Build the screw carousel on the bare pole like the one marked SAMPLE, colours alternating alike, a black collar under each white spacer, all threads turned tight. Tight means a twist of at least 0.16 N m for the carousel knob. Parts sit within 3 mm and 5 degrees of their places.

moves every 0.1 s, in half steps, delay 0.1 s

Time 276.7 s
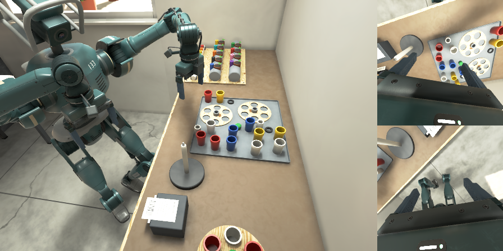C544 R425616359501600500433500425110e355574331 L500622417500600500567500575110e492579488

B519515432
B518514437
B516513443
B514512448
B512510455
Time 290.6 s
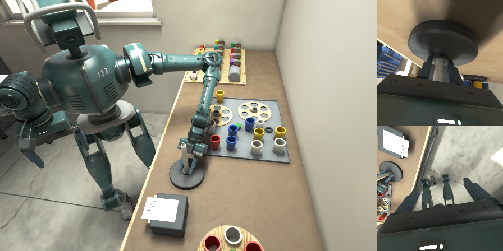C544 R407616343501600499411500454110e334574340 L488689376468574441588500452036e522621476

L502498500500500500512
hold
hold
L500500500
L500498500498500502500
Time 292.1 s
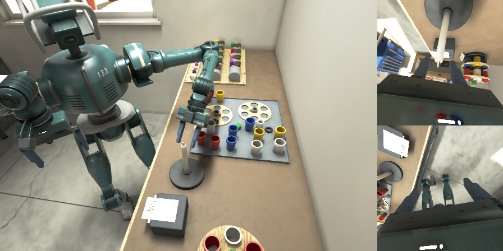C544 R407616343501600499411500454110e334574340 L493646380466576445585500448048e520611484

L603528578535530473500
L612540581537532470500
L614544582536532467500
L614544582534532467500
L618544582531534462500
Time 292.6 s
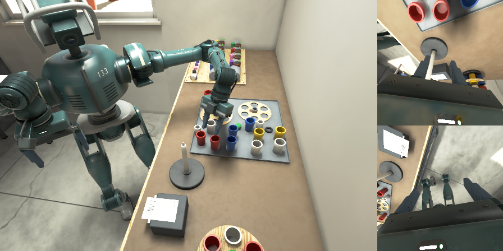C544 R407616343501600499411500454110e334574340 L520653400478595479568500427048e520611485

L619542580529534460500
L621542581527532458500
L621540579525532458500
L623540579522532455500
L623540577520534455500
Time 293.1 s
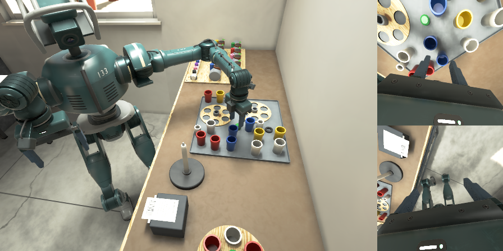C544 R407616343501600499411500454110e334574340 L551663421511599505543500410048e518610490

L620538574516534454500
L614540569514532454500
L591538553510526463500
L566540539507518473500
L537532520503510484500
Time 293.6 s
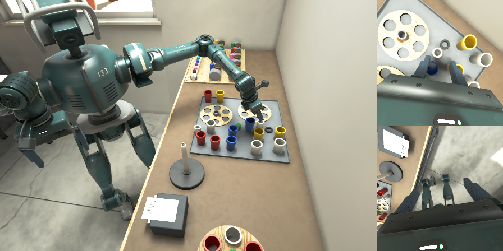C544 R407616343501600499411500454110e334574340 L578672438547588509519500402048e515608497

L513522508
L502512500500502498500
L500506500
hold
hold
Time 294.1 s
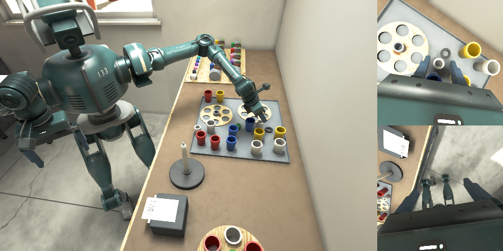C544 R407616343501600499411500454110e334574340 L581677440552585508516500401048e515608497

hold
L500526500
L500550500
L500548500
L500530500
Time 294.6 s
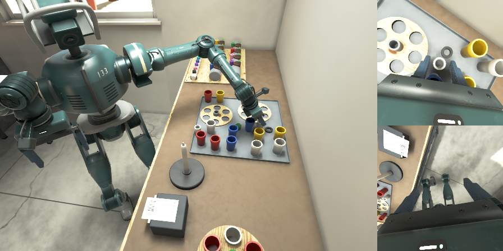C544 R408616343501600499411500454110e334574340 L581684440551585508516500401048e516610495

L498514500
hold
hold
L500500500500500500472
hold
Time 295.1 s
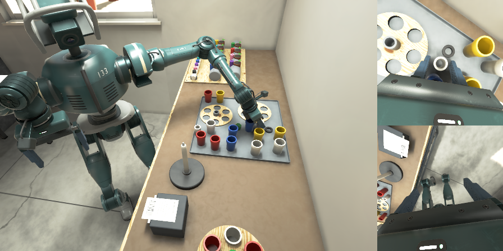C544 R407616343501600499411500454110e334574340 L581686440552585508516500401047e516610494

hold
hold
hold
hold
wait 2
L500470500
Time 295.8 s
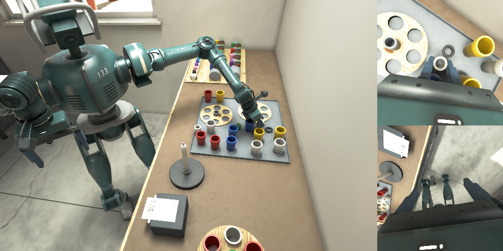C544 R407616343501600499411500454110e334574340 L581686440552585508516500401031e516610494

L500438498
L495410495500504500500
L484398489500510500500
L458412473500524500500
L434430457500536500500
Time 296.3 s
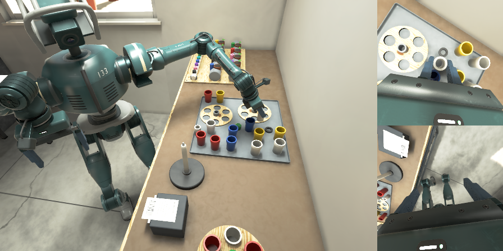C544 R407616343501600499411500454110e334574340 L577665437552585504507500400031e513606500

L416446446500548500500
L405456440500554502500
L401460437500556502500e490500514
L399460435500556500500
L399462437500556500500
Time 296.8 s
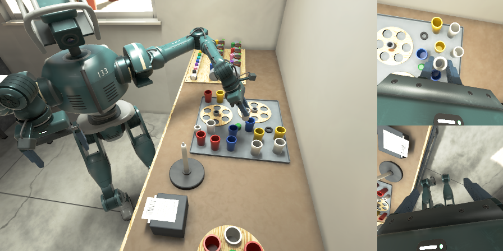C544 R407616343501600499411500454110e334574340 L552652421548585479460500408031e510604506

L399462437500556502500
L397460436500556502500
L395460436500556502500
L395460438500556502500
L397460438500556502500
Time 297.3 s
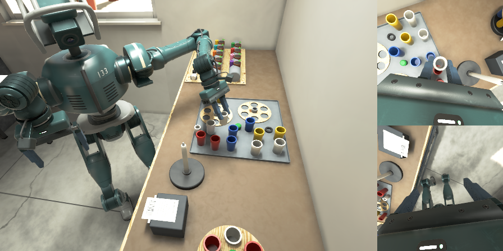C544 R407616343501600499411500454110e334574340 L525641405532585459421500439031e512605501

L395460438500556500500
L396462440500556500500
L400464443500554502500
L403470448500550502500
L426486459498538502500e520506438
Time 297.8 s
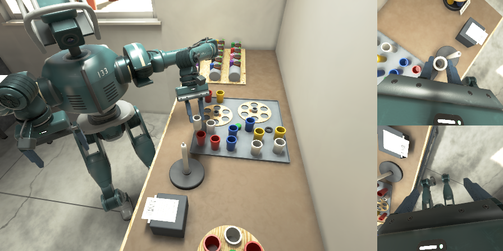C544 R407616343501600499411500454110e334574340 L498632389508586449401500485031e521610482

L450502473498526500500
L476510488500514500500
L492512497
L500508498
L502504500
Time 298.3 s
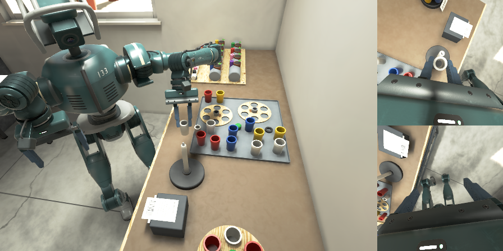C544 R407616343501600499411500454110e334574340 L491633385502585448400500497031e522611477

hold
hold
hold
L495502479
L491504458
L491510454
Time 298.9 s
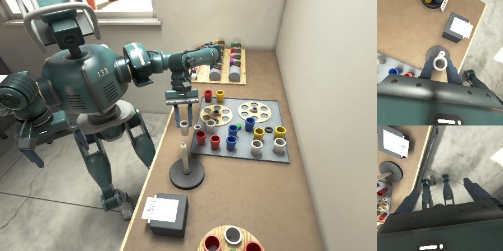C544 R407616343501600499411500454110e334574340 L490633383501585448400500497031e523612472

L494514465
L495522481
L497526493
L500526500
L502518502
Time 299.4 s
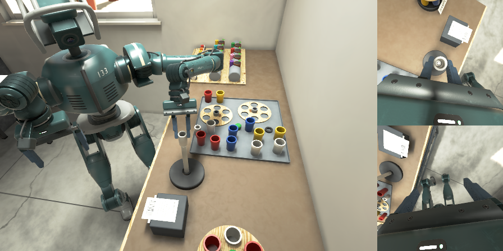C544 R407616343501600499411500454110e334574340 L489639376502586448400500497031e523614468

L500510500
hold
L500502500500500500500
hold
hold
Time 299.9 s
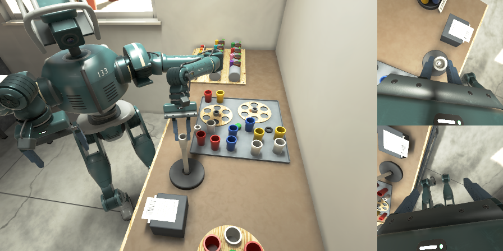C544 R407616343501600499411500454110e334574340 L489641376501585448400500497031e523615468

L500534502
L500568502
L500588502
L500590500
L500592500
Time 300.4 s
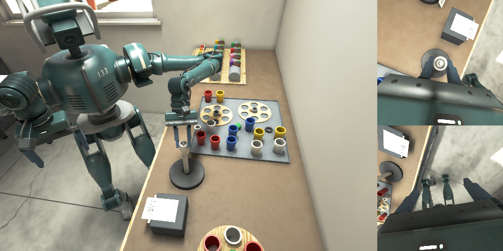C544 R407616343501600499411500454110e334574340 L489655376501585448400500497031e523619471

L500590502
L500586502
L500576502
L500556502
L500532502
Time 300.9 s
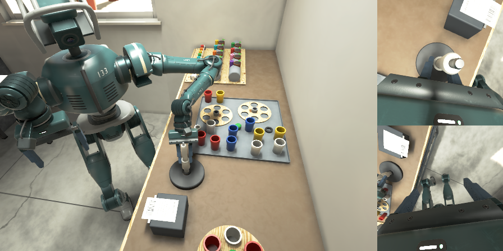C544 R407616343501600499411500454110e334574340 L489677376502585448400500497031e522625472

L500512502
hold
hold
L500500502500500500512
hold
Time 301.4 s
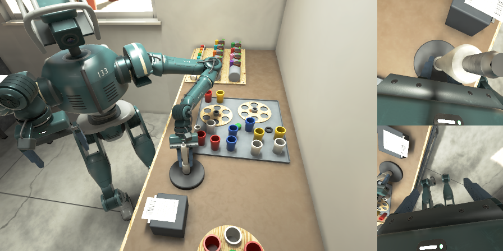C544 R407616343501600499411500454110e334574340 L489680376502585448400500497034e521626472

hold
hold
L500492498
L500468498
L500438500500500500506
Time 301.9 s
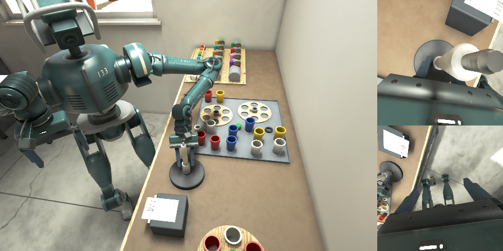C544 R407616343501600499411500454110e334574340 L489677376502585448400500497043e522625472

L502408500
L502386500e507464497
L502378500e506462489
L507380505500498500500e505462493
L523410522500492500500e499468516
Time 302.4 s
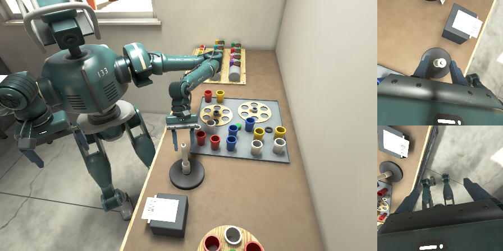C544 R407616343501600499411500454110e334574340 L490648377502585448400500497049e523616471

L544440542500484500500e494474550
L569478564500476500500
L582510580502470500500
L587530587502468500500
L589536588500468500500
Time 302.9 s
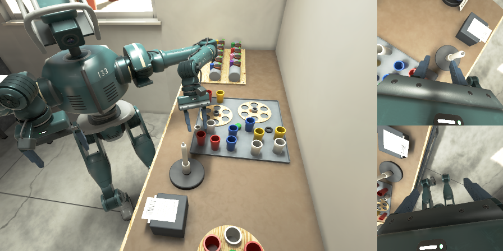C544 R407616343501600499411500454110e334574340 L507644394513585450403500474049e516608495

L589538588500468500500
L589538588500468500500
L591540588500468500500e443470566
L591538590500468500500e447476554
L589538590500468500500e455480541
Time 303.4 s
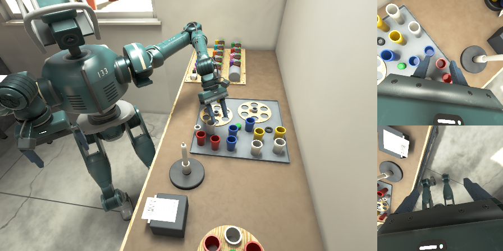C544 R407616343501600499411500454110e334574340 L531654418527585455415499448049e500598516

L589538590502468498500e465482529
L587538587500468498500e472488522
L589538590500468500500
L590538592500468500500
L590538592502466500500
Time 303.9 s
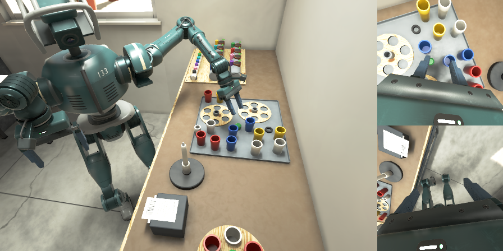C544 R407616343501600499411500454110e334574340 L555664442539585465434499425049e494595521

L589538590502466498500e504508499
L589540590500468498500
L583540587500470500500
L576540581500472500500
L561540563500476500500
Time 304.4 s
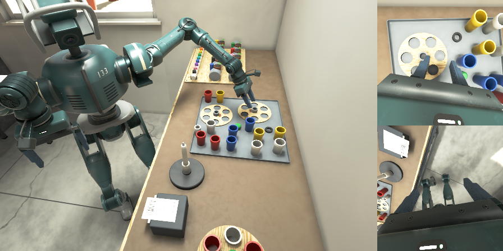C544 R407616343501600499411500454110e334574340 L577675466547585478457500410049e496597519

L542538543500484498500
L521528520
L507518505502498500500
L500508500
L498504500
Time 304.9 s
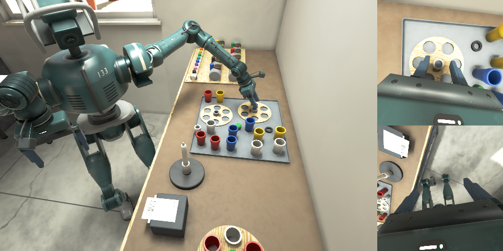C544 R407616343501600499411500454110e334574340 L583682472549585482464500407049e500599516

hold
hold
hold
L500528500
L498552500
L498552500
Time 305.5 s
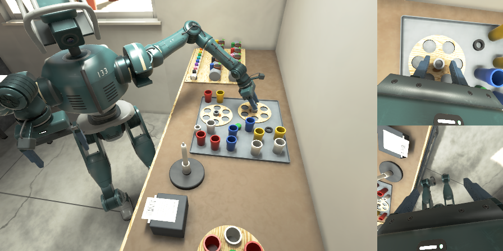C544 R407616343501600499411500454110e334574340 L583687471548586482464500407049e502600515

L500532500
L500516500
hold
hold
L500500500500500500470
hold
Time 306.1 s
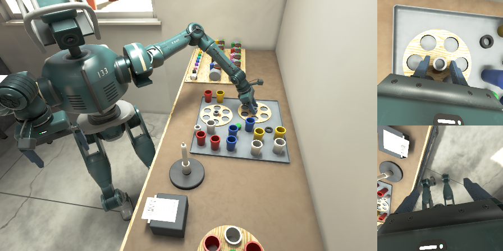C544 R407616343501600499411500454110e334574340 L583692471549585482464500407049e503601513

hold
hold
hold
hold
hold
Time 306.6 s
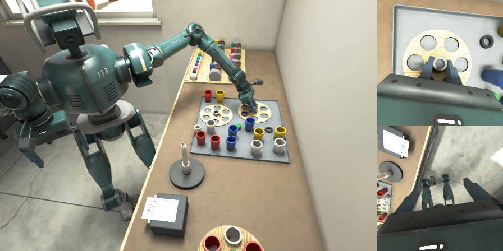C544 R407616343501600499411500454110e334574340 L583692471549585482464500407031e503601513

hold
L494468497e483496517
L489432492e471486528
L477404480e462476532
L461398465e461472530
L442410446e466476525
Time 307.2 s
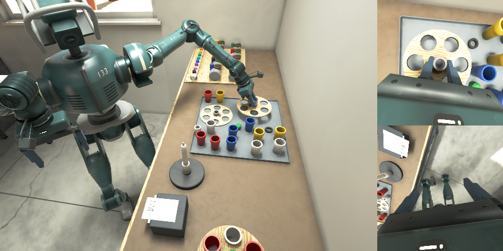C544 R407616343501600499411500454110e334574340 L578674467549585482464500407031e496597519

L424428431e475482516
L414444417e486490510
L409454412500498500500e500496500
L410458408e516506488
L410458406
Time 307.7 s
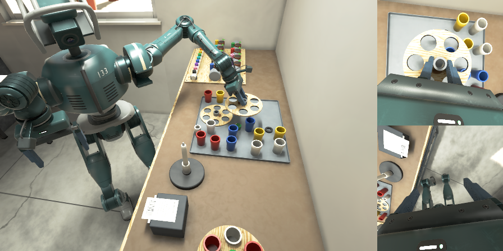C544 R407616343501600499411500454110e334574340 L556659446549585482465501406031e494595520

L410456406
L412458408
L412456408
L408456408
L407456412500498500500
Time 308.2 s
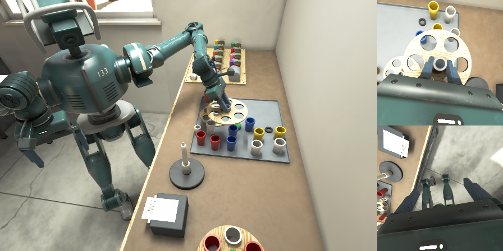C544 R407616343501600499411500454110e334574340 L532647422549585482465500406031e509601506

L406456416
L404458419e566560343
L403462425e546540331
L413472439500500500500e525494358
Re502500500 L427486453e508460400
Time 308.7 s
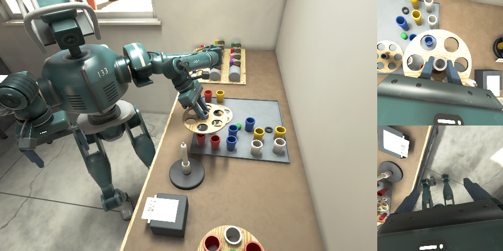C544 R407616343500600499411500454110e334574340 L507636401549585482466500406031e524612468

L435490463e499446419
L427494464e492446412
L406496458e480438389
L399502461e467438383
L421512473e468454414
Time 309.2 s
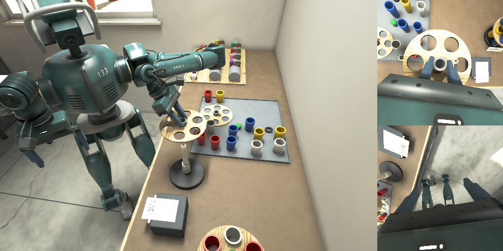C544 R407616343500600499411500454110e334574340 L484635391550585482466500406031e520596441

L452520486e478468452
L479518494500498502500e489482480
L496512499e496490497
L500506500500500500500e499490504
L500502500e499490504
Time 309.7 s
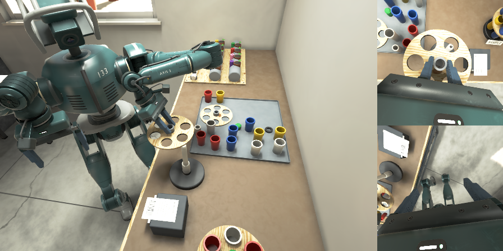C544 R407616343501600499411500454110e334574340 L478639389549585483467500406031e517591435

L500502500e500494502
hold
hold
hold
hold
L517500485e499492508
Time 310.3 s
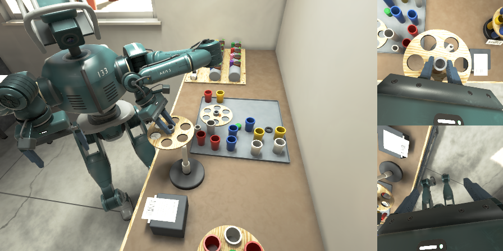C544 R407616343501600499411500454110e334574340 L478639389549585483467500406031e517590435

L532500469e501484516
L539500460e499476518
L539502458e498482512
L534506463e501496506
L527512472
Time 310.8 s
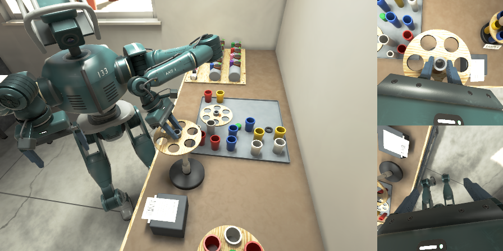C544 R407616343501600499411500454110e334574340 L487640380549585483467500406031e517587438

L517522485
L507528495
L500526500
L498520500
hold
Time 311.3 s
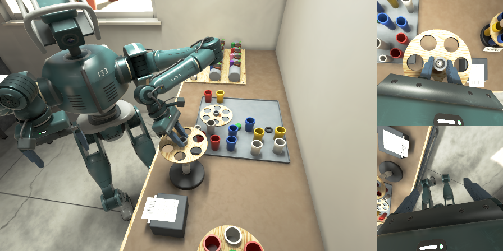C544 R407616343501600499411500454110e334574340 L490645377549585483467500406031e517590437

hold
hold
L500532502
L500564502
L498582502
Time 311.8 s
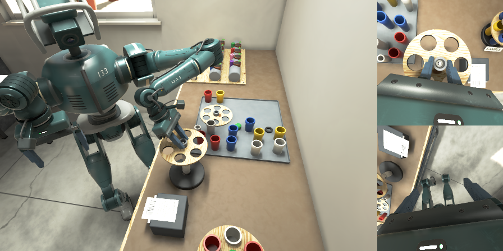C544 R407616343501600499411500454110e334574340 L490651377550585482467500406031e518593436

L498584502
L498580502e501532484
L498570502e498526486
L498548502
L498530502
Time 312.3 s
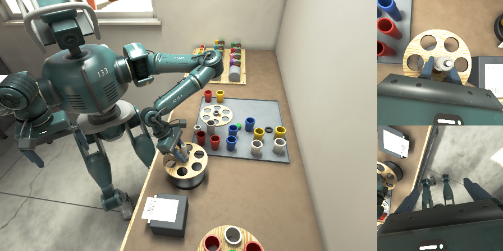C544 R407616343501600499411500454110e334575340 L490670377550585482467500406031e518601432

L498512502
hold
hold
L498500502502500502511
hold
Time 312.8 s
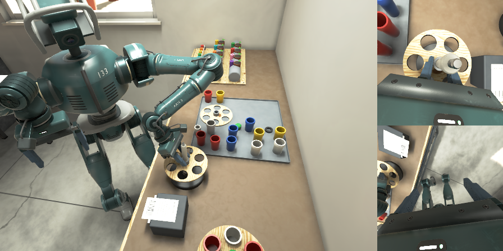C544 R407616343501600499411500454110e334574340 L490673377549585483467500406031e518602432

L498500502500500500500
hold
L500494500
L500468500
L500436500500500500517
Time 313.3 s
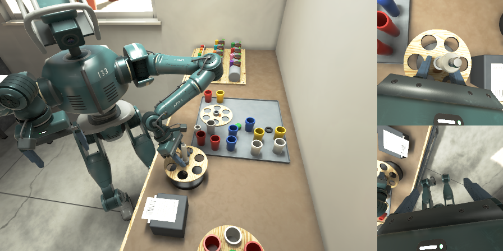C544 R407616343501600499411500454110e334574340 L490670377549585483467500406042e518601432

L502406498
L511390498502498502500
L533410499503494507500
L560446508504486513500
L583492528507476521500e520510574
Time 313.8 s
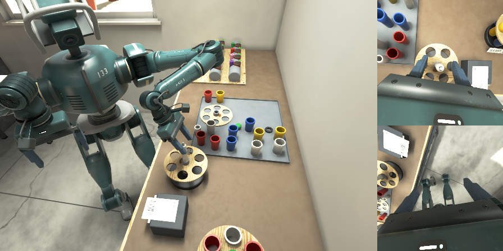C544 R407616343501600499411500454110e334574340 L496648378546588486471500404059e520593442

L595520548507470530500e521524593
L596536569505466533500e519538608
L590540582503464533500e510542611
L584540591502464535500e500540611
L578538594500464535500e491538606
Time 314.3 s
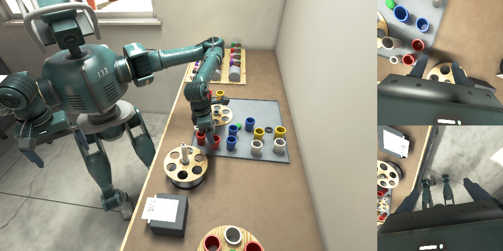C544 R407616343501600499411500454110e334574340 L521656396519598500502500400059e523602470

L574536593496464534500e483536601
L574536595494464534500
L572538595493466533500
L563538587493468529500
L548538567494474521500
